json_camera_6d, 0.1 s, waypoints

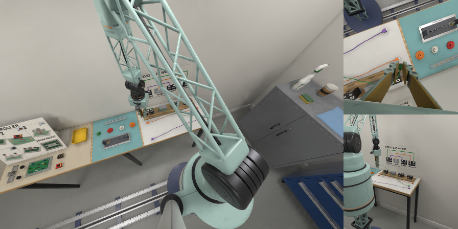R -241 3 962, -8 53 84, -98 -17 2, 15. Base. Head -17 58. Camera 968, 0 -53 -85
{"arm": {"position": [-0.241, 0.003, 0.962], "rotation": [-0.156, 0.830, -0.536, -0.985, -0.174, 0.017], "gripper": 0.015}, "base": [0.000, 0.000, 0.000], "head": [-0.304, 1.009]}

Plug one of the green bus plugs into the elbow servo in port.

{"arm": {"position": [-0.239, -0.008, 0.969], "rotation": [-0.045, 0.911, -0.410, -0.999, -0.051, -0.003], "gripper": 0.000}, "base": [0.000, -0.001, 0.000], "head": [-0.314, 1.015]}
